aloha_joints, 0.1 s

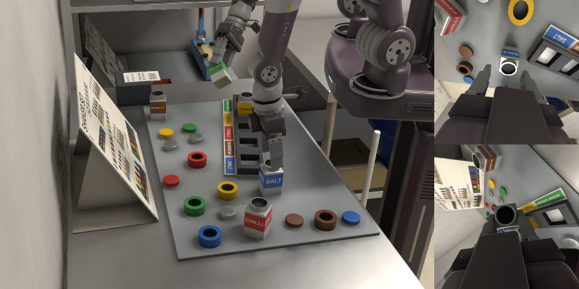R joints 20 5 75 68 66 53 -40, 454 -160 159, 29 67 -68, -40 -57 -72, 47. L joints 20 19 32 117 -5 21 0, 300 283 118, -14 -2 -99, 27 -96 -2, 66. Torso joints 749. Base. Camera 377 1403 796, 4 -86 -51, -100 -6 2
[0.350, 0.326, 0.562, 2.035, -0.085, 0.361, 0.004, 0.71, 0.352, 0.086, 1.317, 1.180, 1.149, 0.925, -0.705, 0.50, 0.749, 0.000, 0.000, 0.000]

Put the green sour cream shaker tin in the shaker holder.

[0.351, 0.325, 0.562, 2.036, -0.085, 0.360, 0.004, 0.71, 0.358, 0.039, 1.360, 1.159, 1.075, 0.939, -0.945, 0.40, 0.750, 0.000, 0.000, 0.000]
